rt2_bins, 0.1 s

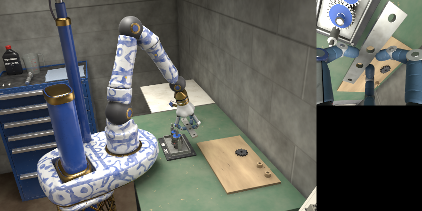R 417 3 134, 26 0 -97, 93 -28 25, 30, tips 0 -28 133, 16 11 132, -18 12 131. Base. Camera -353 -1115 891, 43 80 -42, 86 -50 -7

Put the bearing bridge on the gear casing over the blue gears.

0 120 142 130 130 136 128 228 128 128 128 128 128 128 128 128 128 128 128 128
